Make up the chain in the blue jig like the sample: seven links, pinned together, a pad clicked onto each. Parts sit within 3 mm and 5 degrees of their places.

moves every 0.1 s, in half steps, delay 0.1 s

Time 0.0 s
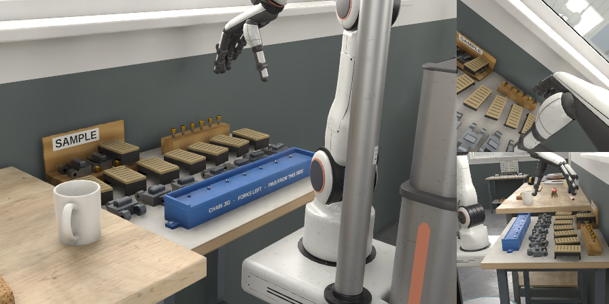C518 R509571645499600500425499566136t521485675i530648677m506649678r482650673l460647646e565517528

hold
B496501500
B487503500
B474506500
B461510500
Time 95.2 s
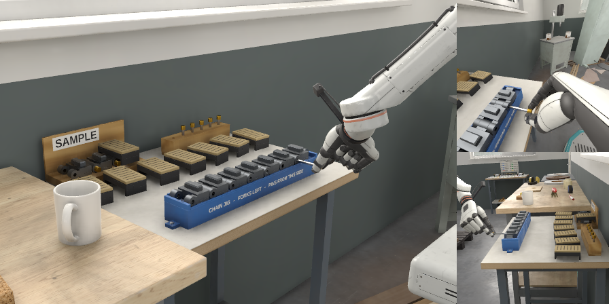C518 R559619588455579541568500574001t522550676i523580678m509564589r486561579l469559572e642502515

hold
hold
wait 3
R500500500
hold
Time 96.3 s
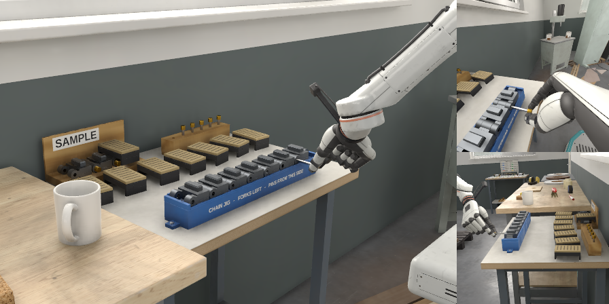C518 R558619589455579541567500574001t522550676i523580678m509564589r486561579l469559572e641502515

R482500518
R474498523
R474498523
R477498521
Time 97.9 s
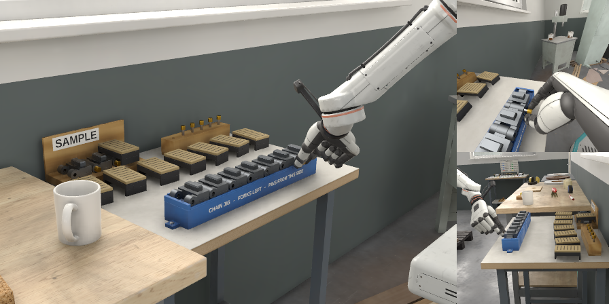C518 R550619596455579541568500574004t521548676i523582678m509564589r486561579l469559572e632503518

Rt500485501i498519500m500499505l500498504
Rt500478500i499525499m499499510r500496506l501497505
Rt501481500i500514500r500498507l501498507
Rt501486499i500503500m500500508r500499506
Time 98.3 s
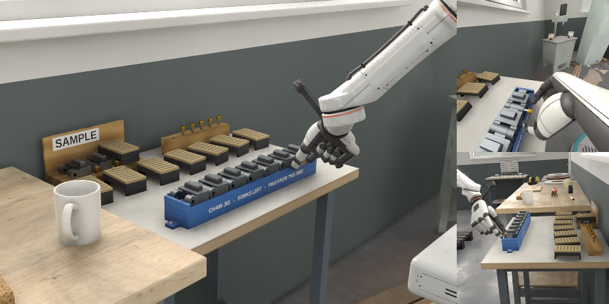C518 R550619596455579541567500574033t521530676i521605677m509562598r486557586l469556578e633503518

R502500500i500496500m500500506r500501505l500500505
Rr500500503
Rt500505501r500500503l500500502
Rt500509501i500499501m500500501
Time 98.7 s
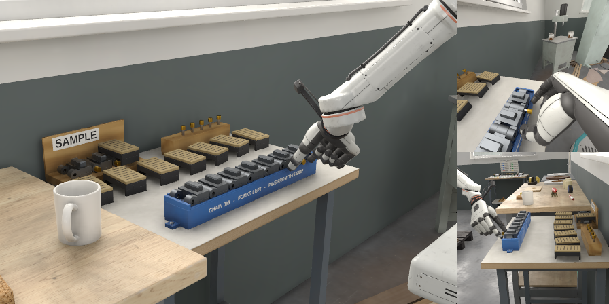C518 R550619596455579541567500574041t522521676i521604677m509562605r486557593l469555584e633503518

Rt500509501
Rt500507500
Rt500505500
R506498493498500498500
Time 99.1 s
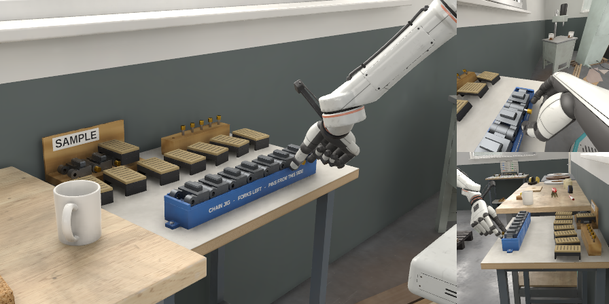C518 R550619596455579541567500574032t521530677i521604678m509562605r486557594l469555585e633503518

R512496476495498495500
R504494462495494495500t500499500
R485496456497488497500t500498500
R472500471498488498500
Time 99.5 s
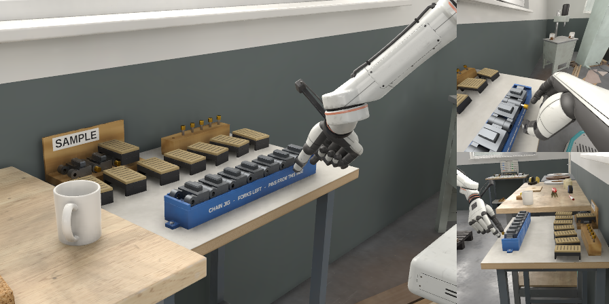C518 R549618588455582537564500577031t521531677i521604678m509562605r486557594l469555585e636502516

R469502499
R471500518
R474498525
R472498525500498502500
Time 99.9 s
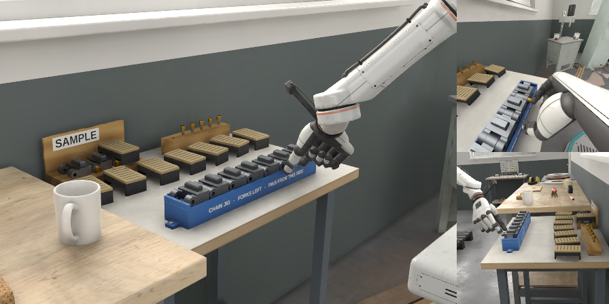C518 R545618589456582535562500578031t521530677i520603678m509562605r486557594l469555585e632503517

R465498529
R461498530
R461496528i502503501
R497502505500500500500 B500500500
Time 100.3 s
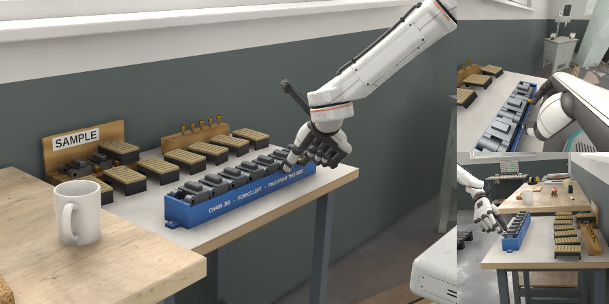C518 R544619590458583536566500575030t521530677i520600677m509562605r486557594l469555585e629503518

Ri502504502
hold
Ri501504501
R494502507
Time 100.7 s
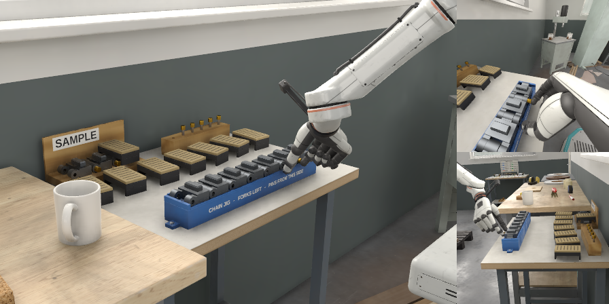C518 R545619590460584537567500574030t521530677i521600678m509562605r486557594l469555585e629503518

Ri502505501
R495500505i502506501
R497500503
R497500503i501506501
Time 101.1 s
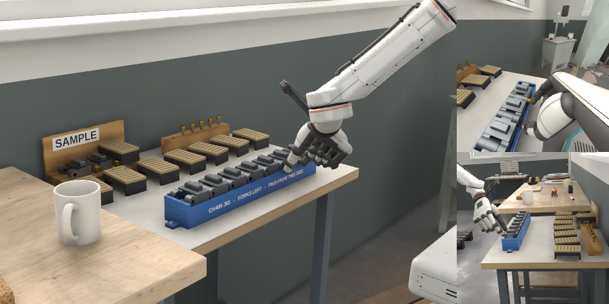C518 R545619590459583537567500574030t521530677i522602678m509562605r486557594l469555585e629503518

R498500502
R500498502
R502498500
Ri500504501
